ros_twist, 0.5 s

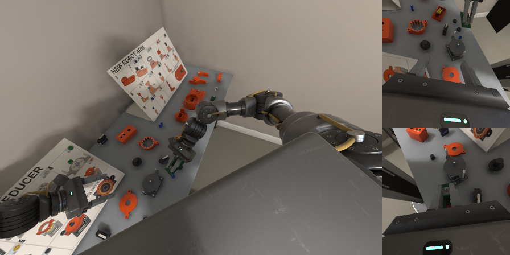R 341 -44 106, -28 70 -66, 93 36 0, 17. L 360 198 160, 16 -75 -64, -98 -21 0, 74. Base. Camera 115 -32 713, 51 -25 -82, -44 -90 0

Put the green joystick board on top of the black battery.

right_twist: {linear: {x: 0.180, y: -0.116, z: -0.028}, angular: {x: 0.00, y: 0.00, z: -0.40}}
right_gripper: {position: 0.000}
left_twist: {linear: {x: 0.000, y: 0.000, z: 0.000}, angular: {x: 0.00, y: 0.00, z: 0.00}}
left_gripper: {position: 0.074}
cmd_vel: {linear: {x: 0.000, y: 0.000}, angular: {z: 0.000}}
